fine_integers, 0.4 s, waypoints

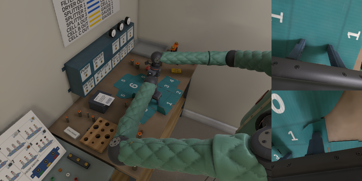R 792 -330 20, 0 22 -98, -2 -98 -22, 0. L 688 -197 17, 0 -31 -95, -100 1 0, 60. Camera 232 676 1034, 41 -60 -69, -81 -58 1
79161,-33037,2010,-29224,290,7,0,68777,-19727,1708,20376,-20655,3240,6013

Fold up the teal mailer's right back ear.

79078,-32962,2965,-29352,296,11,30,68610,-19847,641,20324,-20692,3230,6018
